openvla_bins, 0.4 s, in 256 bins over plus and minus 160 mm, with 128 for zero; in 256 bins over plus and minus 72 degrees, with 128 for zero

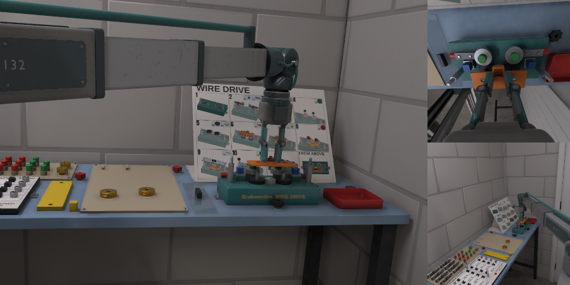R 141 32 1083, -7 98 18, 98 3 20, 22. Base. Camera 331, 6 -98 -19

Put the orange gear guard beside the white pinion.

128 136 130 128 128 128 44 128 128 128
